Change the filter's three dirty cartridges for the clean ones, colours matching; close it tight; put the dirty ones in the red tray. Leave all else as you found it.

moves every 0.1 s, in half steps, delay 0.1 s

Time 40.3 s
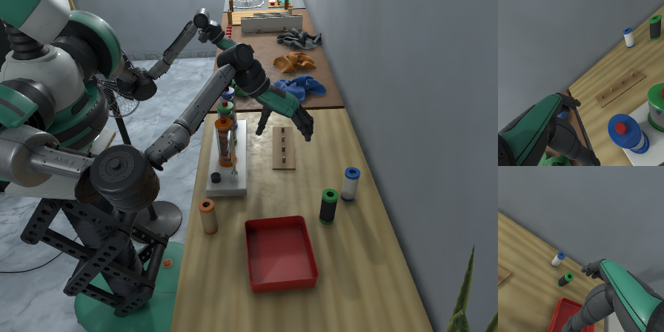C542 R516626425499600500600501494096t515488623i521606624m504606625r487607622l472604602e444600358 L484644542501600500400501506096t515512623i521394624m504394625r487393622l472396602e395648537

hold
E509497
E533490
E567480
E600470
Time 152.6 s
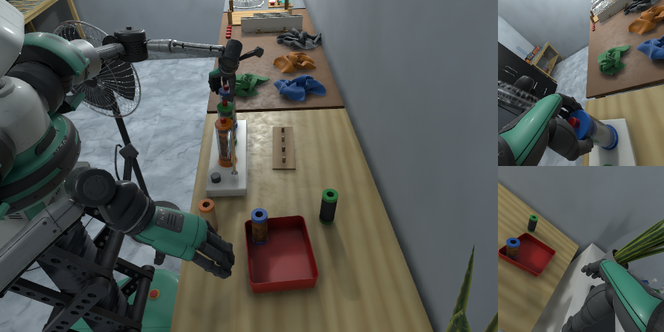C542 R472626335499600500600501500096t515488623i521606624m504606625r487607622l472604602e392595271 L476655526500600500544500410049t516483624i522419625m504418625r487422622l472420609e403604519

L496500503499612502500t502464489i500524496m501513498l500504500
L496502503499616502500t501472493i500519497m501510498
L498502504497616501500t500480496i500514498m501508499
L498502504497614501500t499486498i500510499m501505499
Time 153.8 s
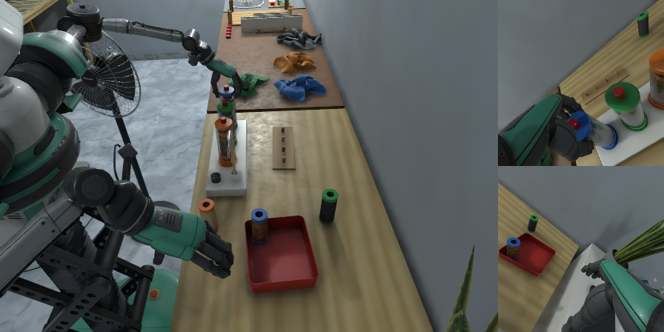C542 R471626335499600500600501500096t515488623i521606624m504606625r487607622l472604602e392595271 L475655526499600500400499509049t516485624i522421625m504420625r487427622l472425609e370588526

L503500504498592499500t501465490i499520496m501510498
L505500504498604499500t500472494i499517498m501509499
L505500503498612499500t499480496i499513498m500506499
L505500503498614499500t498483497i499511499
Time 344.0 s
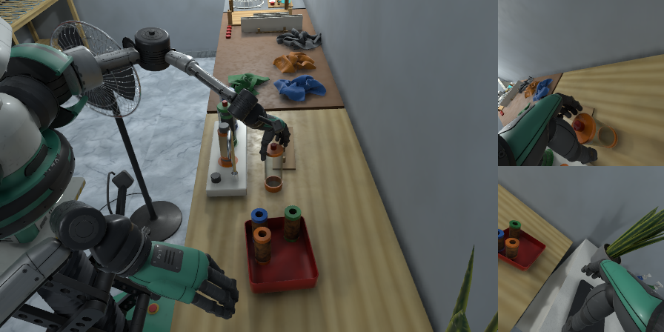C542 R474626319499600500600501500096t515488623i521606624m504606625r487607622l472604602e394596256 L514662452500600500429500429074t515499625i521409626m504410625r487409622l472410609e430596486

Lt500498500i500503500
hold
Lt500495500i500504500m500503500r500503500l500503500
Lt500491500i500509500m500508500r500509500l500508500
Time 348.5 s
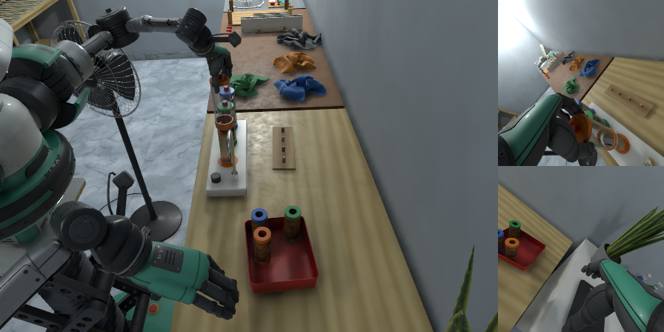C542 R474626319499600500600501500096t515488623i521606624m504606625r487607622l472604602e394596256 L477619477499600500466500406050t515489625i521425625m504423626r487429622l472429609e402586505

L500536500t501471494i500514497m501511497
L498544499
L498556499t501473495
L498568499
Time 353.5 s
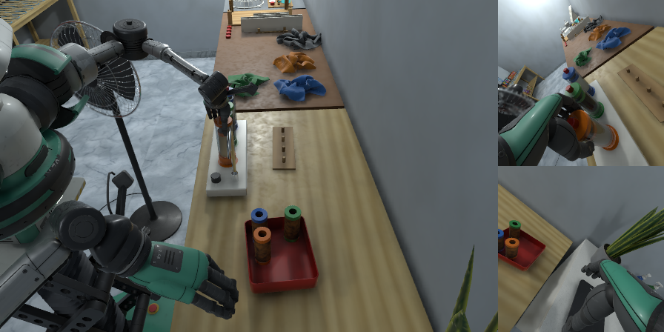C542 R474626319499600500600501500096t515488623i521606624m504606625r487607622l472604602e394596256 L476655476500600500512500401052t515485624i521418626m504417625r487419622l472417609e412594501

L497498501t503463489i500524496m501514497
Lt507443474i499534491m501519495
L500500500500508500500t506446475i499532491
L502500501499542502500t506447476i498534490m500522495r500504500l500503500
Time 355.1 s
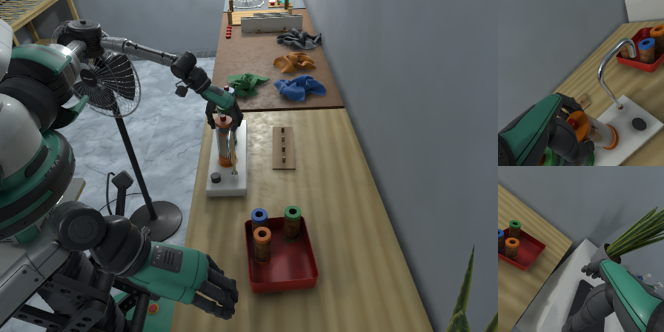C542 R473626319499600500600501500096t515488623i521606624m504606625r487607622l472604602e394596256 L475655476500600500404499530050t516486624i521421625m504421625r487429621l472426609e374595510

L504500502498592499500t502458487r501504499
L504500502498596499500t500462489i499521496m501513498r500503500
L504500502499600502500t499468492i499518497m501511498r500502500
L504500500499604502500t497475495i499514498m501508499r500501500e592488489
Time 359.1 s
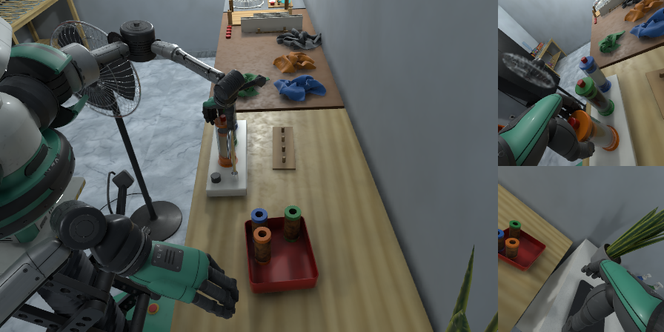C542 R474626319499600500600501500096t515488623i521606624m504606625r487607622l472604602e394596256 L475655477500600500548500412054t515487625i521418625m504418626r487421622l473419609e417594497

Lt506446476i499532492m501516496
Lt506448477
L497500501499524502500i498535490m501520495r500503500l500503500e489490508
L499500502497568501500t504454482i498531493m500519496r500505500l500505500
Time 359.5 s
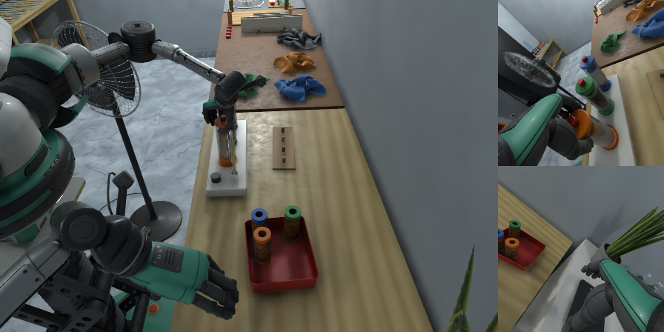C542 R474626319499600500600501500096t515488623i521606624m504606625r487607622l472604602e394596256 L476655476500600500548500413049t516482624i523419625m504418625r487423622l472421609e418594497

L498500504497602501500t503462487i498526495m500515497
L496500503500614500500t502469491i499522496m501512498
L499500502500614500500t501477495i499517498m502510499
L499500502497614501500t499485497i499512499m502507499
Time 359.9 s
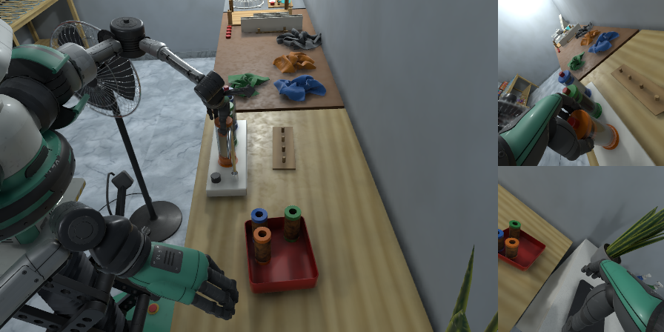C542 R474626319499600500600501500096t515488623i521606624m504606625r487607622l472604602e394596256 L475655476500600500488500401049t516484625i521419625m503420625r487427622l472425609e407593503

L499502502497616501500t498490498i499509499m501505499
L500502500498616499500t498491499i499507499m501504499
L500500500498612499500t499487498i499509499m501504499
L498500499498606499500t500476496i499514499m501507499
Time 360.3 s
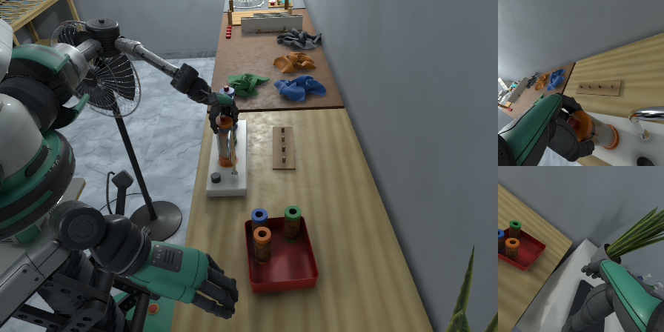C542 R474626319499600500600501500096t515488623i521606624m504606625r487607622l472604602e394596256 L475655476499600500419499442051t516487624i521420625m504420625r487428622l472425609e385595510

L498502499497600501500t502462489i499521496m501510498
L500502500497594501500t504454484i499526494m501513497
L502502501498590499500t504456485i499525494
L502500501498588499500t503458487
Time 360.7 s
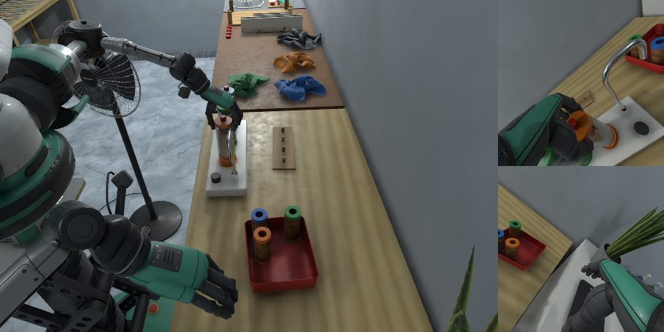C542 R473626319499600500600501500096t515488623i521606624m504606625r487607622l472604602e394596256 L475655476499600501401499511050t515485624i521421625m504420625r487428622l472425609e374595510

L504500502497588501500t502462489i499522496m501512498
L504500500497590501500t501469492i499518497m501510498
L504500500497598501500t500478496i499514498m501507499
L504500500499608502500t499484498i499510499m501505500e587490491
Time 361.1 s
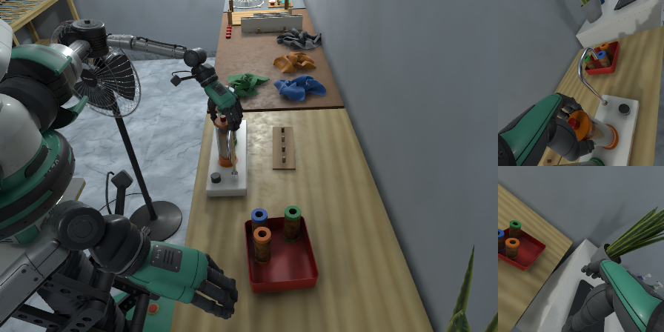C542 R473626319499600500600501500096t515488623i521606624m504606625r487607622l472604602e394596256 L475655476500600501427500569050t516485625i521421625m504421625r487428622l472425609e378595510

L503500499499614502500t499488498i499508499m501504499
L503500499499616502500t498488498e608482475
L504500500499616502500t499482497i499510499m500505499
L504496500499608502500t499482498
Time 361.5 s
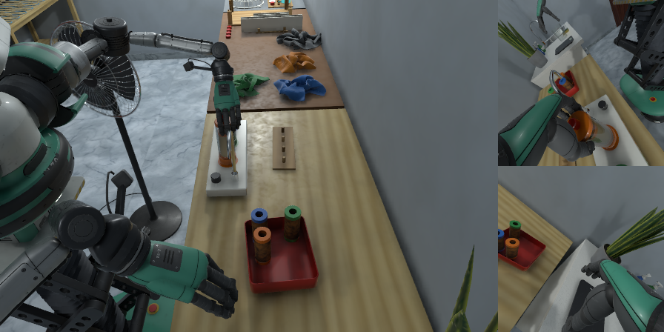C542 R473626319499600500600501500096t515488623i521606624m504606625r487607622l472604602e394596256 L475655476500600500499500600051t516487624i521421625m504421625r487428622l472425609e397593507

L504496497499570502500t499494500i500503500m500502500
Lt499501500i500501500m501500500r500499500l500499500
L501498498502506501500t499502500i500499500m500499500r500498500l500498500
Lt498502500i500498500m500498500r500497500l500497500
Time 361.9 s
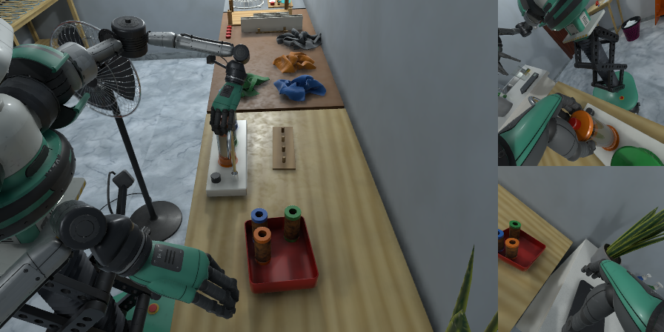C542 R474626319499600500600501500096t515488623i521606624m504606625r487607622l472604602e394596256 L475655476500600500548500587052t518488625i522420626m504420625r487427622l472425609e410592502

Lt499502500i500498500m500497500r500497500l500497500
L503498499500500500500t499506500i499495500m500494500r500493500l500493500
Lt499507500i499493500m500493500r500486500l500487500
Lt499505500i499495500
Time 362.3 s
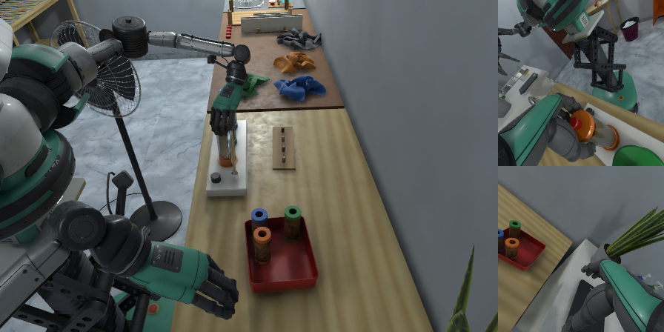C542 R474626319499600500600501500096t515488623i521606624m504606625r487607622l472604602e394596256 L476655476500600500549500587062t516492625i521415626m504416625r487421622l472419609e411592501

L497500501500478500500t499501500
L498500499500436500500
L497500501500402500500
L497500501501388498500
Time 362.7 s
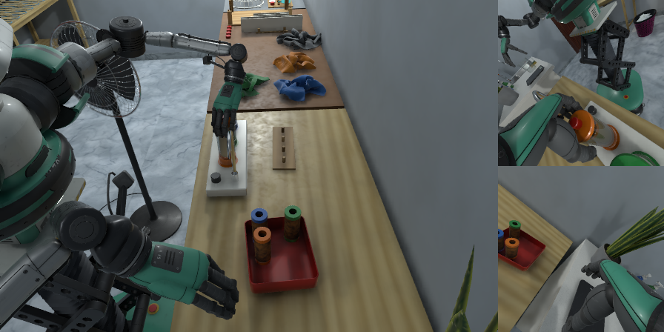C542 R474626319499600500600501500096t515488623i521606624m504606625r487607622l472604602e394596256 L476655476500600500530500595068t515495625i521412626m504412625r487411622l473411609e406592504

L497500501501386498500
L498498499501386498500
L501498498500390500500
L501498498501398498500
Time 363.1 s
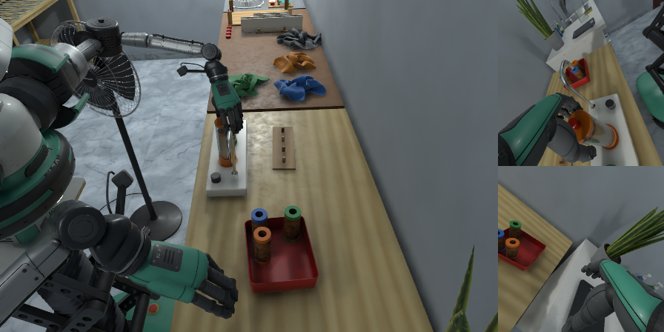C542 R473626319499600500600501500096t515488623i521606624m504606625r487607622l472604602e394596256 L475655477499600501451499587068t515495625i521412626m504412625r487411622l473411609e385594510

L499500497501404498500
L499500497501410498500
Re499500502 L501498498501412498500e482506500
L500498500501410498500
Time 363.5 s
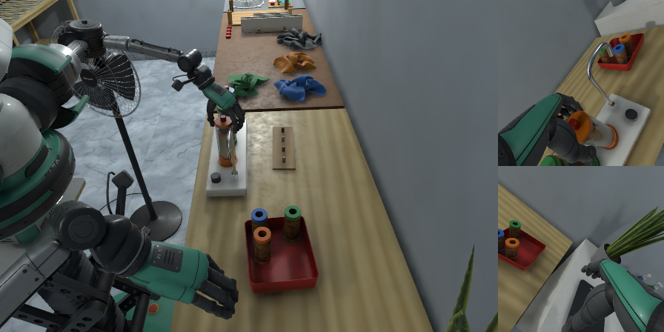C542 R474626319499600500600501500096t515488623i521606624m504606625r487607622l472604602e394596256 L475655476499600501406499534068t515495625i521412626m504412625r487411622l473411609e374595510

L502498501501406498500
L502500501501402498500
L503498499503394499500
L502498501502388501500
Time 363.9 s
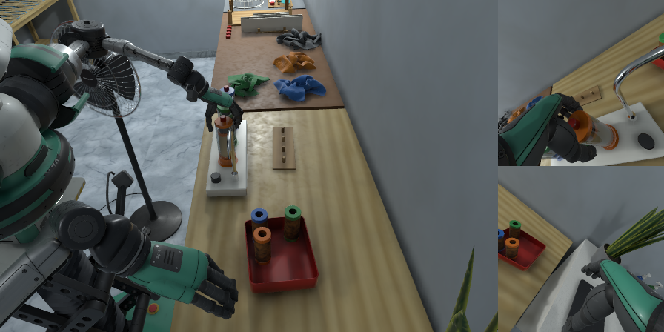C542 R473626319499600500600501500096t515488623i521606624m504606625r487607622l472604602e394596256 L475655476500600499405500468068t515495625i521412626m504412625r487411622l473411609e378595510

L502500501502386501500e612486481
L500500500502386501500t500498500i500502500m500503500r500502500l500501500
L500498500504386502500t500495500i500504500m500505500r500505500l500503500
L499500502503384504500m500505500l500502500e598492459
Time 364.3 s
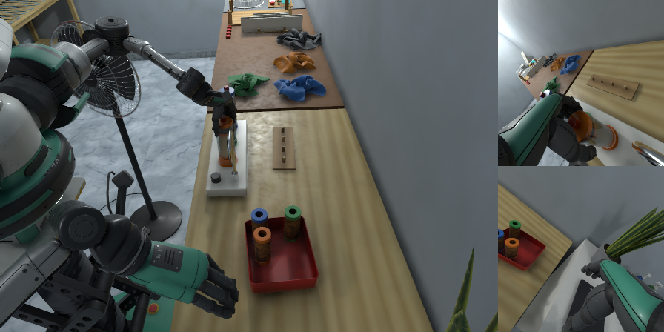C542 R474626319499600500600501500096t515488623i521606624m504606625r487607622l472604602e394596256 L476655476501600499458499409067t515495625i521412626m504412625r487411622l473412609e398593507

L500500500503384504500t500496500i500504500m500505500r500505500
L498498499501394503500t500496500i500504500m500505500r500505500l499497498
L498498499501432503500t499496500i500504500l499497498
L498500499t499500500i501500500m500501500r500504500l499492498
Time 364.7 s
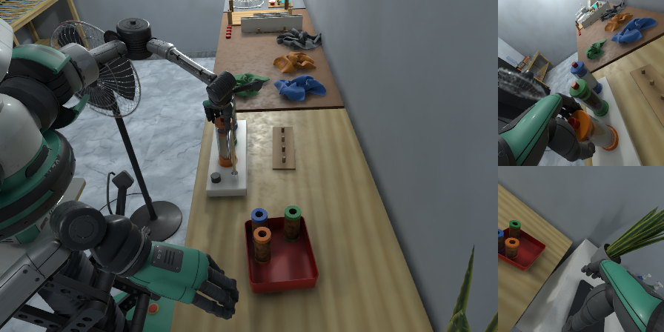C542 R474626319499600500600501500096t515488623i521606624m504606625r487607622l472604602e394596256 L476655476501600500538500407057t516489625i521417626m504418626r487418622l474417611e416593499

Lt500488499i500506499m500503499r500504500l499493498
Lt502469494i500516498m500509498l499495499
Lt505450481i499527494m500515496l500501500
L498498499500506500500t506442472i499534491m500519495l500503501
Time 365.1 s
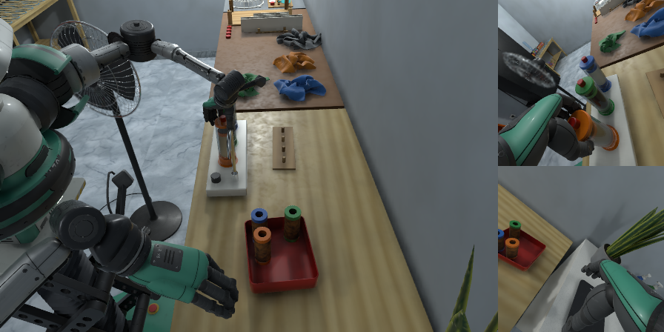C542 R474626319499600500600501500096t515488623i521606624m504606625r487607622l472604602e394596256 L475655476500600500548500412051t515485625i521419625m504419625r487422622l473411609e418593497

L497498501500546500500t506446475i499533492
L497498501499588502500t505448476i499535490m501522494r500504500e452488530
L496498503497610501500t504454481i499530493m501520495l500499500
L498500504497614501500t502460486i499526495m501516497l500498499
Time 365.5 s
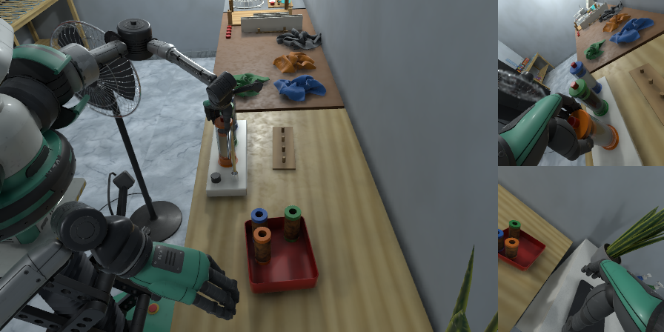C542 R474626319499600500600501500096t515488623i521606624m504606625r487607622l472604602e394596256 L476655476500600500518500402049t516483624i521419625m503419625r487424622l472414610e413592500

L499500502500614500500t501468490i499521496m501514497
L499500502500614500500t499475494i499516498m501511498l500497499
L499500502498616499500t499484497i500512499m501508499
L499500502498616499500t498490498i500508499m501506499
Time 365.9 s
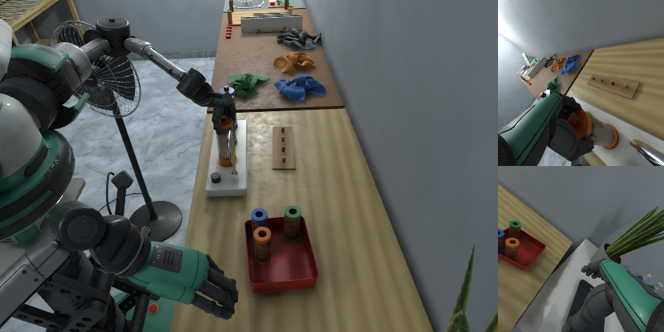C542 R473626319499600500600501500096t515488623i521606624m504606625r487607622l472604602e394596256 L475655476499600500440500420050t516485624i521420625m503420625r487427622l473415610e394594508

L499500502498610499500t498491499i500507500
L500500500497604501500t499485498i499509499m501507499
L500500500497598501500t500474495i499514498m501509498
L500500500498592499500t503459488i499521496m501513497l500499500
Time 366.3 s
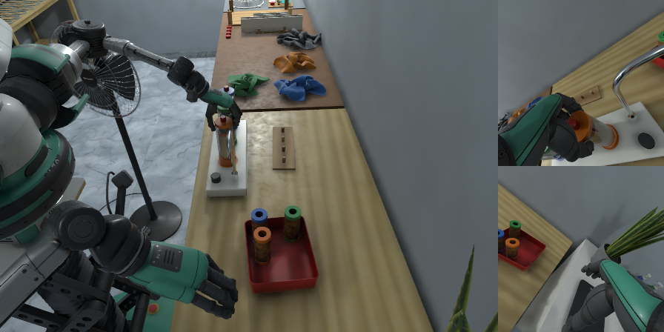C542 R473626319499600500600501500096t515488623i521606624m504606625r487607622l472604602e394596256 L475655476499600500401499487052t515487624i521420625m504420625r487427622l473412610e376595510

L501500503498588499500t504451483i499525495m501515497
L501500503497590501500t504453483
L504498502497592501500t504455485i499524495r500501500
L504500500497598501500t503460488i499523496m500515497
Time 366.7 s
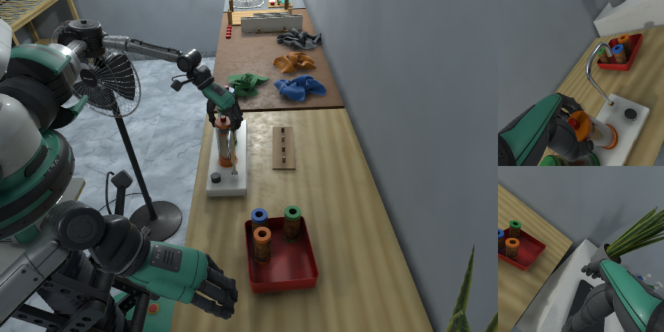C542 R473626319499600500600501500096t515488623i521606624m504606625r487607622l472604602e394596256 L475655476499600501413499550049t515485624i521421625m504420625r487427622l473411609e375595510

L504500500498606499500t501467491i500519496m500512497
L504498500500612500500t500474494i500514498m500510498e597488487
L504498500499616502500t499481497i500511499m501508499l500499500
L505498498499616502500t498485498i499508499m501506499e607484467
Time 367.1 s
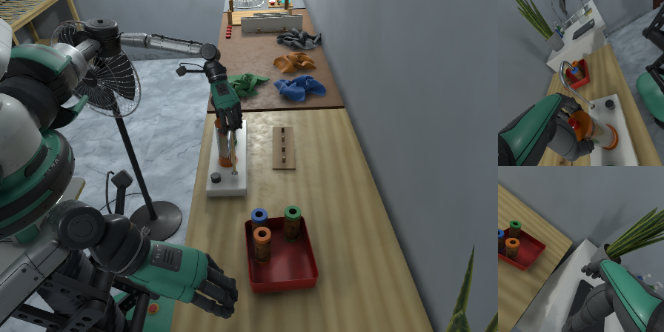C542 R473626319499600500600501500096t515488623i521606624m504606625r487607622l472604602e394596256 L475655477500600501481499598050t516486624i522420625m504420625r487428622l473411609e395593508

L504498497499614502500t498488498i499507499
L504496497499586502500t499493500i500503500m500503500
L504496497499544502500t500499500i500499500m499500500
L504496497500514500500t499500500m499499500r500499500
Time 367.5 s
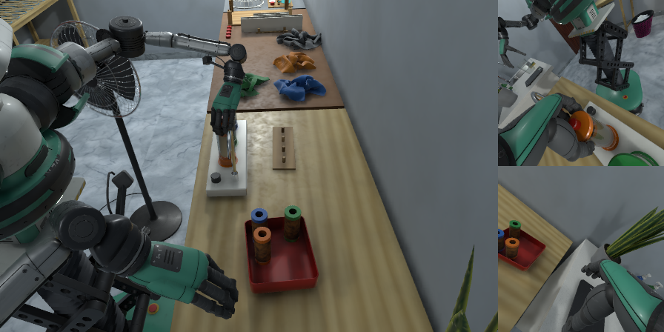C542 R474626319499600500600501500096t515488623i521606624m504606625r487607622l472604602e394596256 L475655477500600500544500590052t517487624i522420625m505421626r487428622l473411609e409592502

Lt499500500i500498500m500498500r500498500l500498499
Lt498501500i500498500m500497500r500497500l500497499
Lt499502500i500497500m500496500r500496500l500495498
L500500500t499509499i500492500m500491500r500486500l500492497
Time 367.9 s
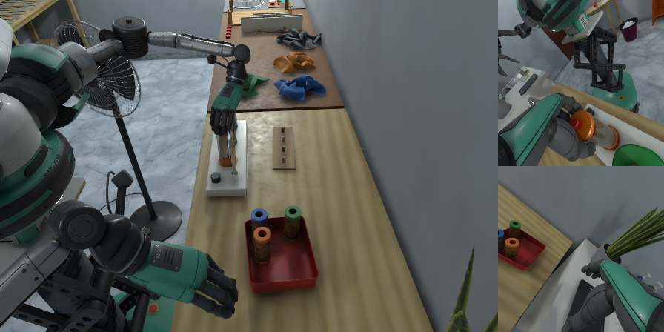C542 R473626319499600500600501500096t515488623i521606624m504606625r487607622l472604602e394596256 L475655476500600500550500587056t517489625i522418626m504418626r487426622l473412609e411592501

Li499493500m500493500r500486500l499492497
L497500501500496500500t499504500i499497500m500497500
L497500501500458500500l499498499
L500500500503416499500l500501501e433498532
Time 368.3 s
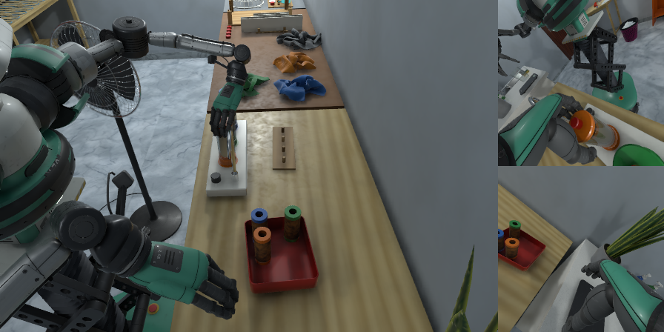C542 R474626319499600500600501500096t515488623i521606624m504606625r487607622l472604602e394596256 L475655476500600500549500587071t516497624i521411626m504411626r487412622l472403606e411592501

L499500502503392499500t500499500l500503501
L498498499501386498500t500499500l500503502
L498498499499384497500l500503501
L498498499499386497500l500502501
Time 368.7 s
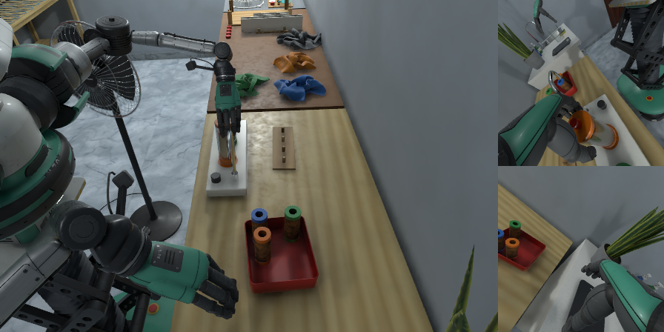C542 R474626319499600500600501500096t515488623i521606624m504606625r487607622l472604602e394596256 L475655476499600501471499596068t515495624i521412626m504412626r487411622l472407608e388594509

L501498498499394497500
L501498498501402498500
L501498498501408498500
L501498498501410498500
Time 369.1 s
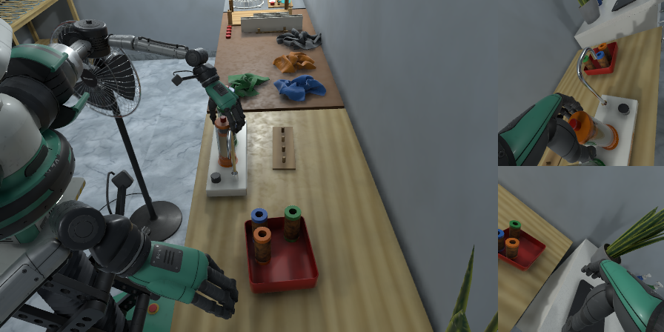C542 R474626319499600500600501500096t515488623i521606624m504606625r487607622l472604602e394596256 L475655476499600501414499550068t515495624i521412626m504412626r487411622l472409609e375595510

L500498500501412498500
L500498500501408498500
L502498501501404498500
L503498499501398498500
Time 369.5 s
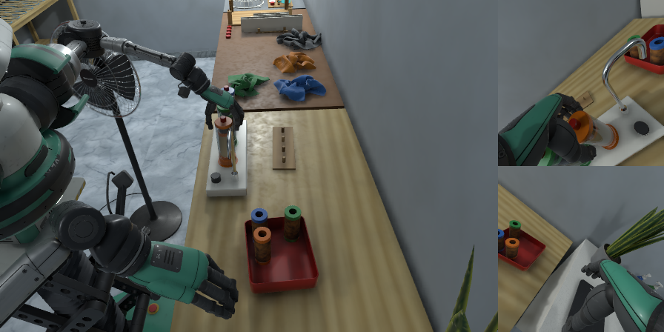C542 R474626319499600500600501500096t515488623i521606624m504606625r487607622l472604602e394596256 L475655476499600500400499496068t515495624i521412626m504412626r487411622l472409609e374595510

L502498501503390499500
L502500501502386501500e607488485
L502500501502386501500
L502498501504386502500t500495500i500505500m500505500r500504500l500505501e614482466
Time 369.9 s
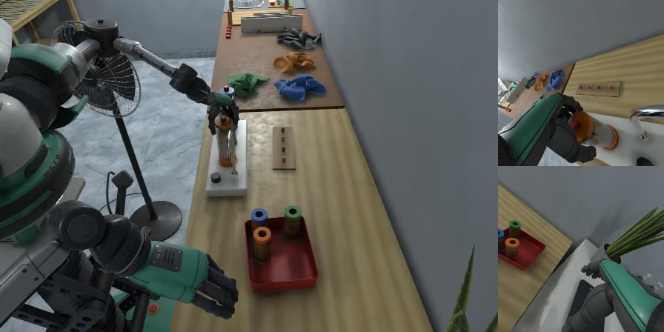C542 R474626319499600500600501500096t515488623i521606624m504606625r487607622l472604602e394596256 L475655476500600499432499427068t515495624i521412626m504412626r487411622l472409609e390594509

L498502499504386502500i500509500
L499496502504384502500i500504500m500505500r500504500l500505500
L500498500501384503500t500496500i500504500m500505500r500505500l500504500
L498500499501410503500t500496500r500505500l500504500e554500466
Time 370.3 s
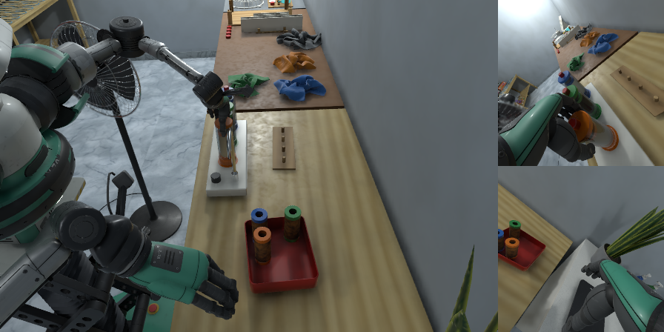C542 R474626319499600500600501500096t515488623i521606624m504606625r487607622l472604602e394596256 L475655476501600500508500400058t515491624i521418626m504416626r487415622l472414610e411592502

L498500499501456503500t500496500i500503500r500504500
Lt500490499i500505499m500504499r500506500l500504500
Lt501476496i499513498m500508498
Lt504458487i499523495m500513496
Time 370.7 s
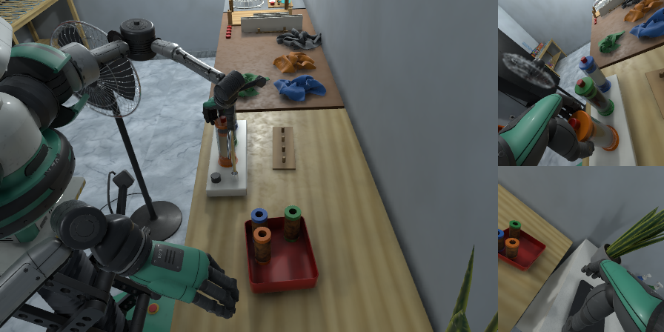C542 R474626319499600500600501500096t515488623i521606624m504606625r487607622l472604602e394596256 L475655477500600500547500412053t515487624i521419626m504418626r488420622l472419610e418592497

Lt506443474i499533491m500519495
L498498499500524500500t506446475i499532491m501518495
L497498501498568499500t505447476i498534490m501521494r500503500l500504500
L497498501497600501500t504453481i498530493m502520495r500504500l500505500
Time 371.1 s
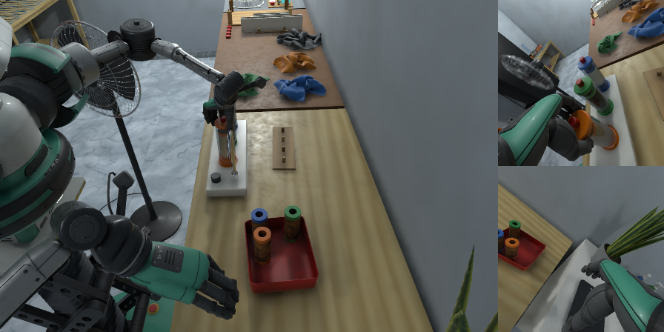C542 R474626319499600500600501500096t515488623i521606624m504606625r487607622l472604602e394596256 L476655476500600500535500406049t516483624i522419625m503419625r488424622l472421609e414592499

L497498501499612502500t503460486i499526494m501517496
L499498502500614500500t501467490i499522496m502514497
L499498502498614499500t500475494i499517498m501511498
L499498502498614499500t499483497i499512499m501509499
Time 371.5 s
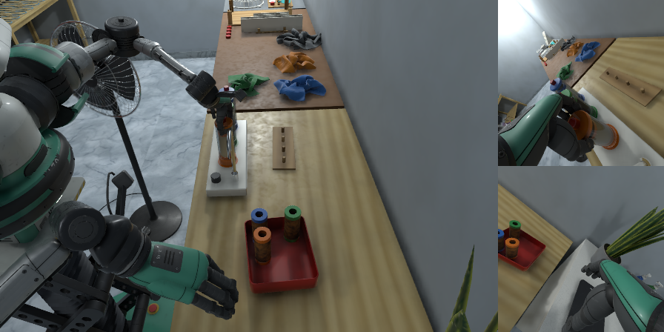C542 R474626319499600500600501500096t515488623i521606624m504606625r487607622l472604602e394596256 L475655476499600500456500410049t516484624i521420625m503419625r488427622l472426609e396593507

L499500502498614499500t498489498i499509499m501507499
L500500500498612499500t498492499i499507499m501506499
L500500500497606501500t498489499e425510504
L500500500497600501500t500481497i499511499m501508499
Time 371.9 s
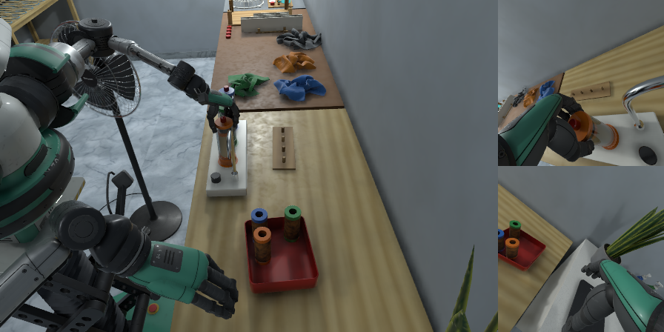C542 R474626319499600500600501500096t515488623i521606624m504606625r487607622l472604602e394596256 L475655476499600500408499461051t515487624i521420625m503420626r488427622l472426609e380594510

L499500502497594501500t501468493i499517498m501511498
L499498502498590499500t503457486i499523495m501514497
L501500503498588499500t503458487
L504500502497590501500t503460488r500501500l500501500
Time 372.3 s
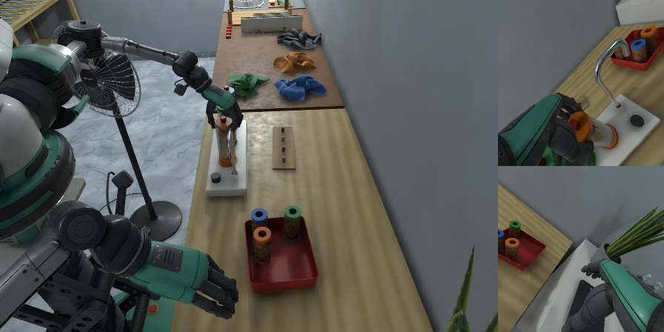C542 R474626319499600500600501500096t515488623i521606624m504606625r487607622l472604602e394596256 L475655476499600501404499529050t515486624i521421625m503420626r488427622l472426609e373595510

L504498502497594501500t502463489i499521496
L504498502497602501500t501468492i499518497m501512498
L504498500497610501500t499475495i499515498m501510498e591488491
L504498500496614503500t498481497i499512499m501508499
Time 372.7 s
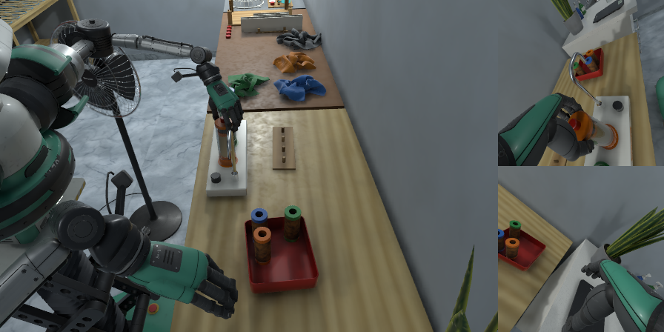C542 R473626319499600500600501500096t515488623i521606624m504606625r487607622l472604602e394596256 L475655477500600501445499583050t516485624i521421625m503420626r488428622l472426609e383595510

L504498500499614502500t498484498i499510499m501507499e611480472
L505498498499614502500t497487498i499509499m501507499
L505496498499604502500t498490499i499506499m501504499
L505496498499564502500t499497500i500502500m500501500
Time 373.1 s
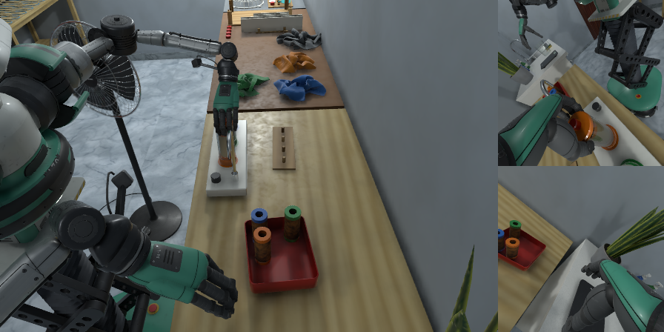C542 R473626319499600500600501500096t515488623i521606624m504606625r487607622l472604602e394596256 L475655477501600500524499597051t516487625i521421626m504420626r488428622l472427609e404592505

L504496497500526500500t499500500i500499500m500499500r500499500l500499500
L503496499500506500500t499501500i500499500m500498500r500498500l500498500
Lt499501500i500498500m500498500r500497500l500497500
Lt499502500i500498500m500497500r500497500l500497500
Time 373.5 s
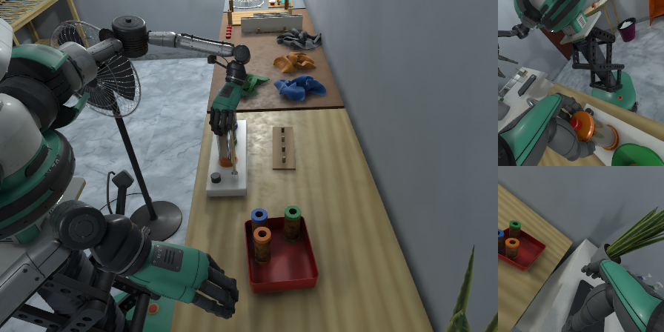C542 R474626319499600500600501500096t515488623i521606624m504606625r487607622l472604602e394596256 L475655476500600500551500586054t517488625i522419626m504419626r488428622l472426610e411592501

Lt499507500i499494500m500494500r500492500l500492500
Lt499508499i499492499m500492499r500485500l501488500
Lt499505499i499494499m500495499
L498500499500474500500t500502500i500499500
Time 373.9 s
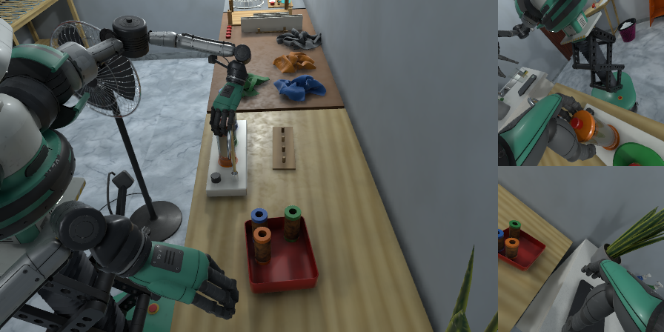C542 R474626319499600500600501500096t515488623i521606624m504606625r487607622l472604602e394596256 L475655476500600500551500586066t515494625i521413626m504413626r487419622l472417610e411592501

L498500499500430500500l500497499
L497500501500398500500t500499500m500501500
L497498501501388498500
L498500499501386498500
